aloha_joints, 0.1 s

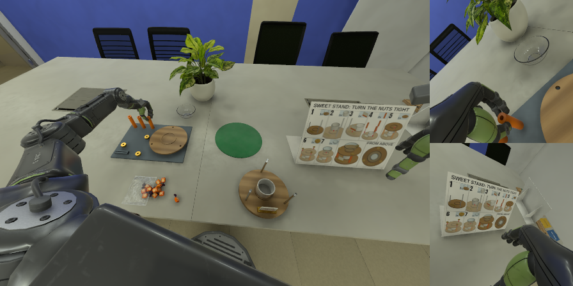R joints 111 72 -89 127 -109 98 -99, 419 -321 335, -1 0 -100, 87 -50 -1, 96, tips 15 -12 123, 21 106 124, 4 106 125, -13 107 122, -28 104 102. L joints 55 64 -56 51 86 -46 -14, 552 593 93, 0 0 -100, -99 -11 0, 12, tips 15 -32 124, 24 -58 125, 6 -60 126, -10 -40 63, -21 -39 57. Torso joints 410. Base. Head 20 50. Camera 94 28 624, 60 22 -77, 34 -94 0
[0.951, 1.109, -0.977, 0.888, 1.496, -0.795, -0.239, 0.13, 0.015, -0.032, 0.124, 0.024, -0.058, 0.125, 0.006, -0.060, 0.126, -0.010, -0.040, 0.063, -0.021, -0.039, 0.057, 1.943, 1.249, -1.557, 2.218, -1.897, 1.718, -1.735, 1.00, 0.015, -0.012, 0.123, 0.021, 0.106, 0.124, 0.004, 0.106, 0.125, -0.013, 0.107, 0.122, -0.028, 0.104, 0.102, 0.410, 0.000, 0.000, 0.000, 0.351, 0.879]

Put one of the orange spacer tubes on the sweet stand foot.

[0.984, 1.138, -0.972, 0.933, 1.473, -0.841, -0.205, 0.00, 0.016, -0.043, 0.121, 0.023, -0.052, 0.124, 0.006, -0.053, 0.123, -0.010, -0.040, 0.061, -0.020, -0.040, 0.054, 1.943, 1.250, -1.557, 2.218, -1.897, 1.718, -1.735, 1.00, 0.015, -0.012, 0.123, 0.021, 0.106, 0.124, 0.004, 0.106, 0.125, -0.013, 0.107, 0.122, -0.028, 0.104, 0.102, 0.410, 0.000, 0.000, 0.000, 0.351, 0.879]
